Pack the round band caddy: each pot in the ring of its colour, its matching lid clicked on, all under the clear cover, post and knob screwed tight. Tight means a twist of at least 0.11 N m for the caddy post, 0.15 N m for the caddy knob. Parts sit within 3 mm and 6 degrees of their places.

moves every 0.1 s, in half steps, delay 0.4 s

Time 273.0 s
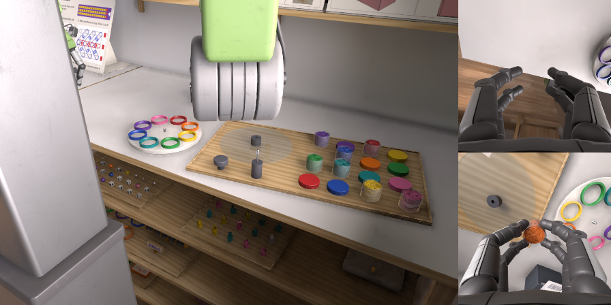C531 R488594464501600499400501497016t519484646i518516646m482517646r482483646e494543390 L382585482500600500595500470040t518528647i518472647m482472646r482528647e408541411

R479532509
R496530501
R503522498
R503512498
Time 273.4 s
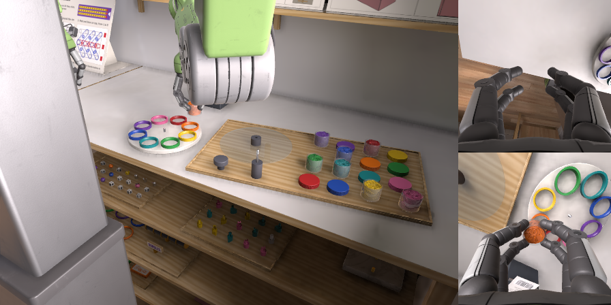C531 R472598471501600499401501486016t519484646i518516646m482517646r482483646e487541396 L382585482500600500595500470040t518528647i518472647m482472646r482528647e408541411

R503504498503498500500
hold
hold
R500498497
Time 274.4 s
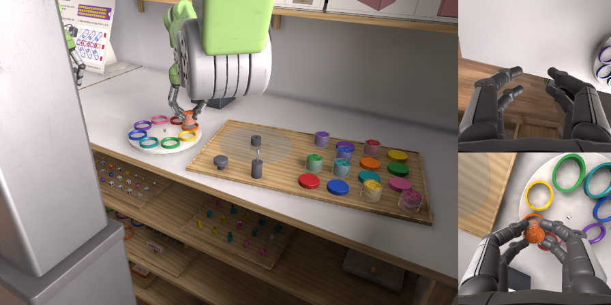C531 R470604472500600500401500484016t519484646i518516646m482517646r482483646e487543396 L382585482500600500595500470040t518528647i518472647m482472646r482528647e408541411

R503510498t499512495i501481492m501482493r501518493
R502514496
R502514496
R500514497
R500510497i501482492m501482493r501517493
R500504497
Ri501482492m501482493r501517493
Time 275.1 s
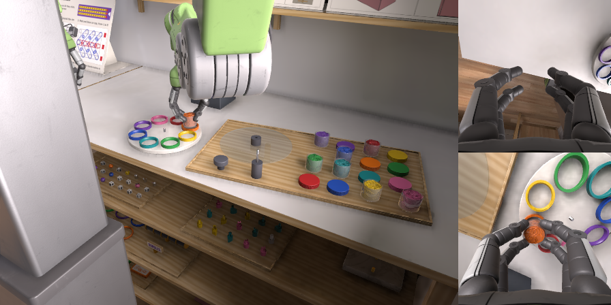C531 R470607471500600500401500484016t519484646i518516646m482517646r482483646e487545396 L382585482500600500595500470040t518528647i518472647m482472646r482528647e408541411

Ri501482492m501483493r501518493
Ri501482492m501483493r501518493
Rt499509497i501486495m501487495r501513495
Rt500503499i500495499m500495499r500505499
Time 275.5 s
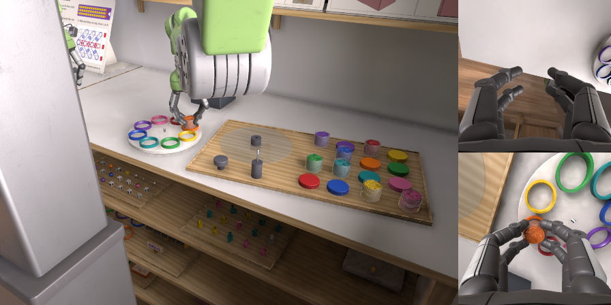C531 R470608471500600500401500484016t519484646i518516646m482517646r482483646e487545396 L382585482500600500595500470040t518528647i518472647m482472646r482528647e408541411

R500500497t500499500i500501500m500501500r500499500
R500498497t500499500i500501500m500501500r500499500
R502496496t500498500i500501500m500502500r500499500
R502490496t500498500i500502500m500502500r500498500
R502480499t500494500i500506500m500506500r500494500
R504464495500496500500t500488500i500514500m500513500r500487500
R512454489500490500500i500512500m500510500r500490500
R533452477500488500500i500507500m500506500r500495500
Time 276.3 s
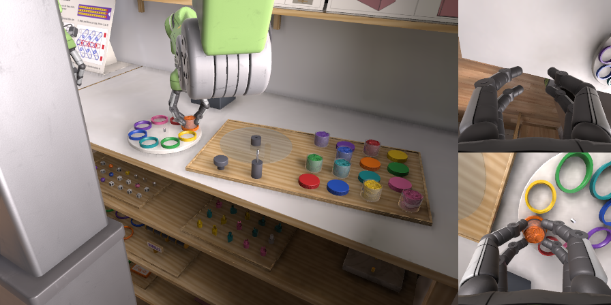C531 R471607471500600500401500484022t519481646i518519646m482520646r482480646e487545396 L382585482500600500595500470040t518528647i518472647m482472646r482528647e408541411

R555454463498488501500
R574466452498488501500
R585480443499488498500
R588490441499488498500
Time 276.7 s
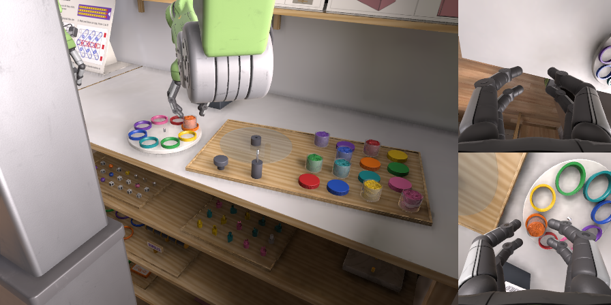C531 R474598469500600501402500478046t519469646i518531646m482531646r482469646e489543393 L382585482500600500595500470040t518528647i518472647m482472646r482528647e408540411

R588496441497488500500
R591500441497488500500
R591500441499486498500e527496449 Le500502500
R593500440499486498500
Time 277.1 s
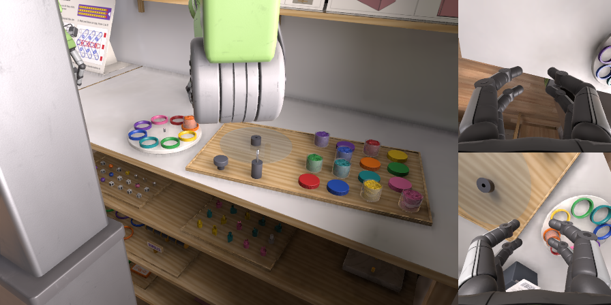C531 R491593458500600501405500469046t519469646i518531647m482531646r482469646e497545382 L383585482500600500595500470040t518528647i518472647m482472646r482528647e408540411

R591500438499488498500
R590502440499488498500
R591502441497488500500
R591502441497488500500
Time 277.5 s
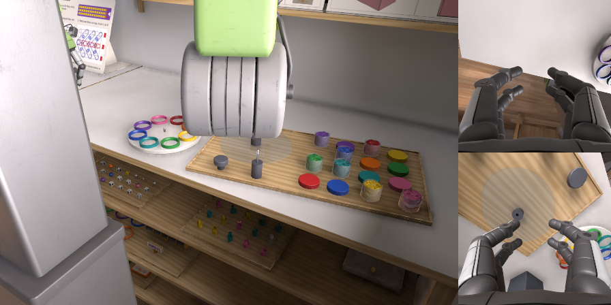C531 R511593446499600501408500460046t519469646i518531647m482531646r482469646e503546370 L382585482500600500595500470040t518528647i518472647m482472646r482528647e407540412

R591504441499488498500
R585508443499488498500
R577514446498488497500
R563522457498488497500
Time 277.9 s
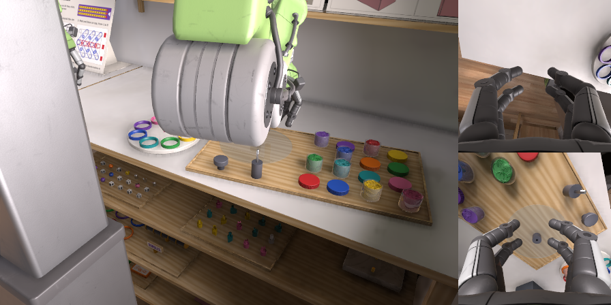C531 R531593433499600501412499452046t519469646i518531647m482531646r482469646e507545361 L382585482500600500596500470040t518528647i518472647m482472646r482528647e407541412

R544530469499488498500
R524532485
R508532494
R500522497
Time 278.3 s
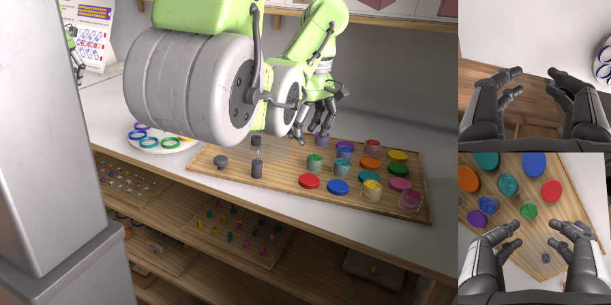C531 R547596422500600500417500444046t519469646i518531647m482531646r482469646e509546356 L383585482500600500595500470040t518528647i518472647m482472646r482528647e407541412

R499512498
R499506498
hold
hold
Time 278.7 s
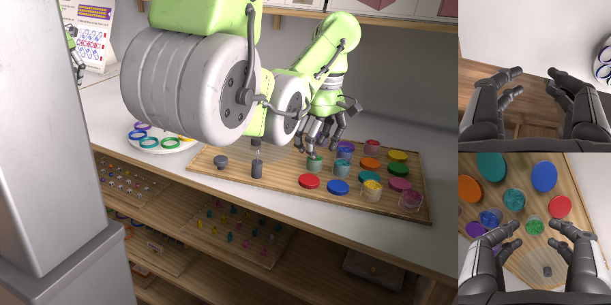C531 R550603420500600500419500441046t519469646i518531646m482531646r482469646e509548356 L383585482500600500595500470040t518528647i518472647m482472646r482528647e407541412

R499514498t499502500i500497500m500498500r500502500
R499528498t499508500i500492500m500492500r500508500
R500526497t500511500i500488500m500489500r500511500
R500516497t500512500i500488500m500489500r500511500
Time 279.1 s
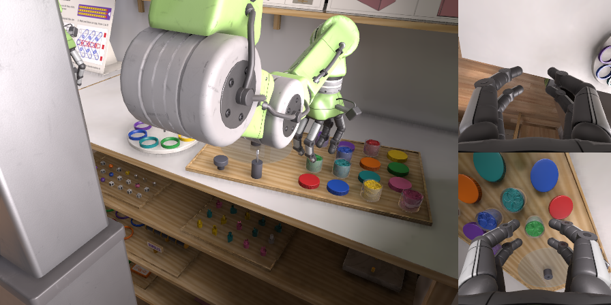C531 R550604420500600500419500441046t519469646i518531646m482531646r482469646e509549356 L383585482500600500595500470040t518528647i518472647m482472646r482528647e407541412

R500510497t500502500i500498500m500499500r500501500
Rt500504499i500493498m500493498r500507498
Rt500509497i500486495m500486495r500514495
R499500498t500514495i500480492m500480493r500520493
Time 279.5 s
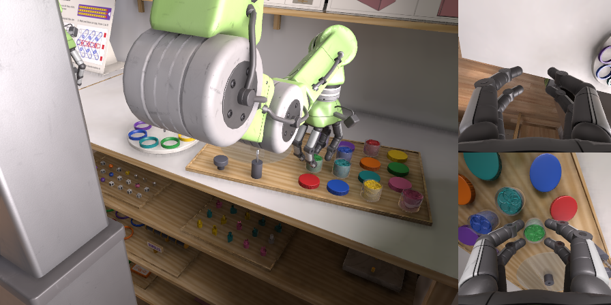C531 R550609420500600499419500441025t518480646i518521647m482521646r482479646e509551355 L383585482500600500595500470040t518528647i518472647m482472646r482528647e407541412

hold
Rm500484494r500518493
R500498497
R500490497
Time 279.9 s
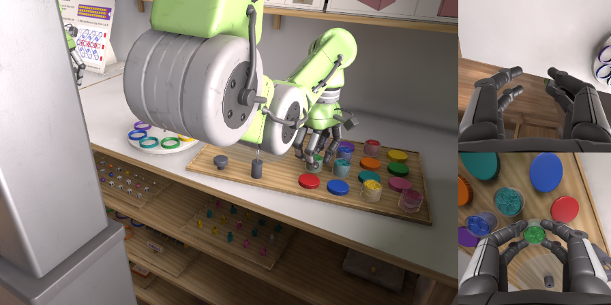C531 R550609420500600500419500441017t519483646i518516645m482517645r482482645e509551355 L383585482500600500595500470040t518528647i518472647m482472646r482528647e407541412

R499480498500498500500
R494466499500490500500
R485454504500480500500
R464448509500476500500
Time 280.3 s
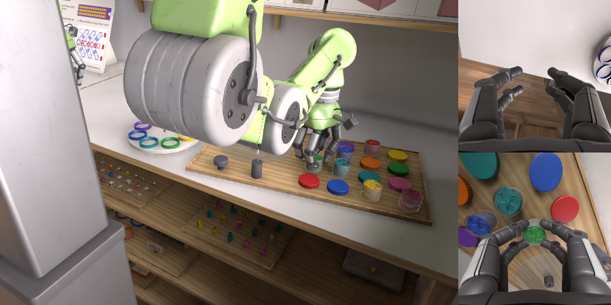C531 R550609420500600500419500441016t519484645i518516645m482516645r482482645e509551355 L383585482500600500595500470040t518528647i518472647m482472646r482528647e407541412

R441450515501474502500
R420460520501474502500e484494499
R407474526500474500500e484504505
R401486528498472501500e483504508
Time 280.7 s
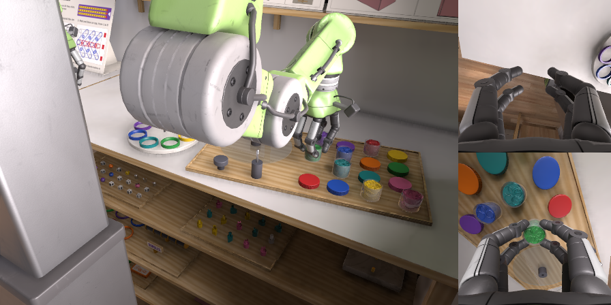C531 R546600422501600500427500432016t519484645i518516645m482516645r482483645e508547355 L383585482500600500595500470040t518528647i518472647m482472646r482528647e407541412

R399494529498472501500e486498511
R397498530501474502500
R399498529501474502500
R401500528500474503500
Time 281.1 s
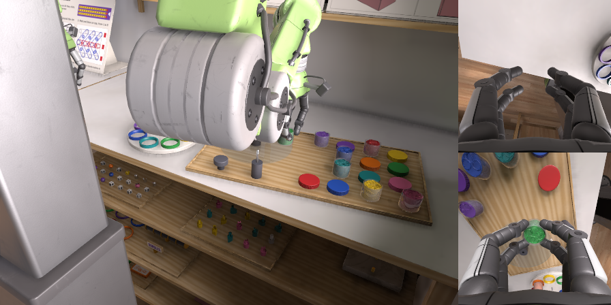C531 R526593427501600500442500418016t519484645i518516645m482517645r482483645e504547355 L382585482500600500595500470040t518528647i518472647m482472646r482528647e407541412

R401500528500474503500
R398500527501474502500e479494529
R398500527501474502500e476492531
R399500529501474502500
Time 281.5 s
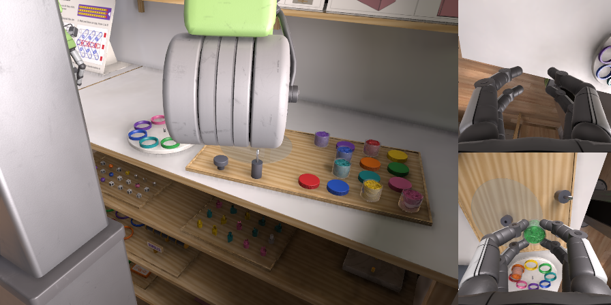C531 R504593434501600500460500408016t519484645i518516645m482517645r482483645e500547359 L382585482500600500595500470040t518528647i518472647m482472646r482528647e407541412

R401502528502474503500
R405506527502472503500
R414512525501474502500t499510496i501484494m501484494r501518493
R432520519501476502500
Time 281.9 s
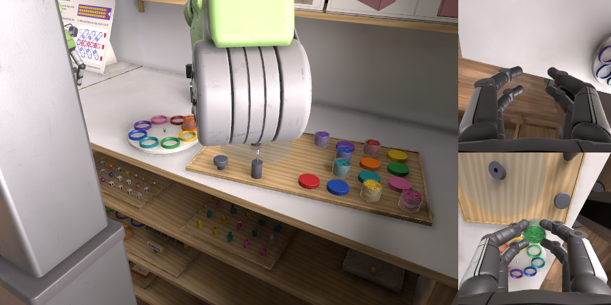C531 R481593441501600499479500402016t519484645i518516645m482517645r482483645e495545367 L382585482500600500595500470040t518528647i518472647m482472646r482528647e407541412

R451528512501478502500
R476532505502486503500
R496530501
R502522499
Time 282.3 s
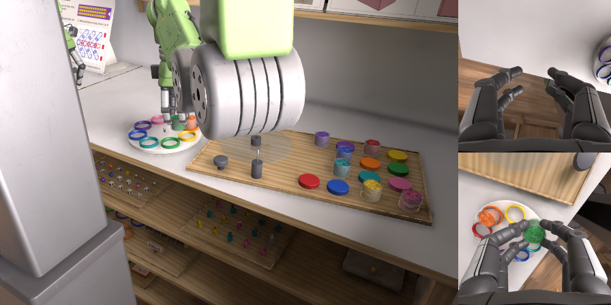C531 R463596446501600499499499400016t519484645i518516645m482517645r482483645e488545375 L382585482500600500595500470040t518528647i518472647m482472646r482528647e408541412

R500514497
hold
hold
hold
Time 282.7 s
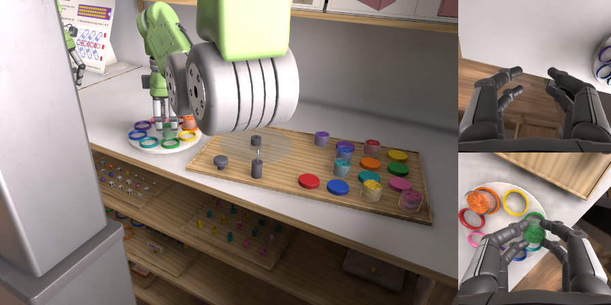C531 R459603447500600500505500400016t519484645i518516645m482517645r482483645e486547375 L383585482500600500595500470040t518528647i518472647m482472646r482528647e408541412

hold
R502504499
R502512499
R502516499i501484494m501484494r501518493
R502516499i501484494m501484494r501518493
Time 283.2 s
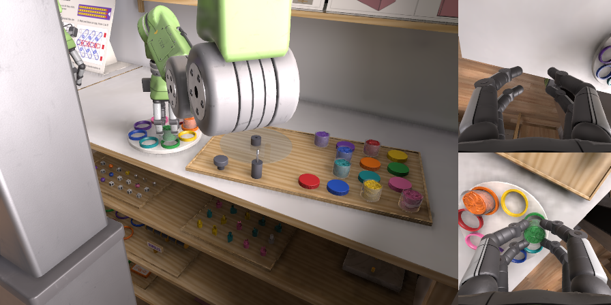C531 R459604447500600500505500400016t519484645i518516645m482517645r482483645e487548375 L382585482500600500595500470040t518528647i518472647m482472646r482528647e407541412

R502514496i501484494m501484494r501518493
R500508497i501484494m501484494r501518493
R500504497i501484494m501484494r501518493
Ri501484494m501484494r501518493
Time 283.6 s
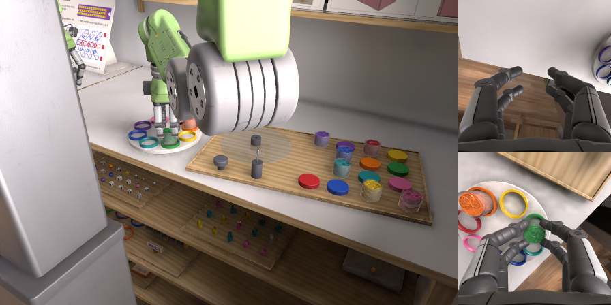C531 R459607448500600500505500400016t519484645i518516645m482517645r482483645e487549375 L382585482500600500595500470040t518528647i518472647m482472646r482528647e407541412

Ri502484494m502484494r502518493
Ri502484494m502484494r502518493
Rt499507497i501488495m501488495r501513495
Rt500502499i500496499m500496499r500505499
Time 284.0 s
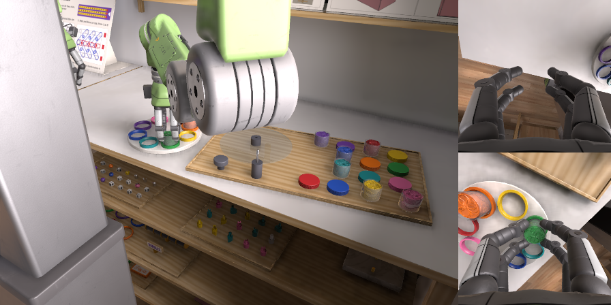C531 R459608447500600501505501400016t519484645i518516645m482517645r482483645e487550375 L382585482500600500595500470040t518528647i518472647m482472646r482528647e407541412

R500500497t500499500i500501500m500501500r500499500
Rt500499500i500501500m500501500r500499500
R500498497t500498500i500501500m500501500r500498500
R500490497t500498500i500502500m500502500r500498500
R503480498500502500500t500494500i500506500m500506500r500494500
R509464498500510500500t499487500i500513500m500513500r500488500
R519454498500520500500t499489501m500510501
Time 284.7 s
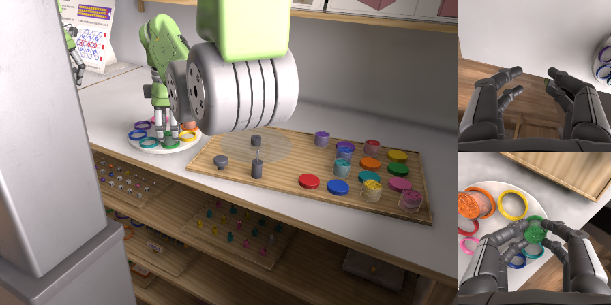C531 R459608448500600500505500400021t519482646i518518646m482519646r482481646e487550375 L382585482500600500595500470040t518528647i518472647m482472646r482528647e407541412

R542452499500528500500t499494501i500507501r500494501
R566456498499532498500
R586466500499534498500
R594478502500536500500
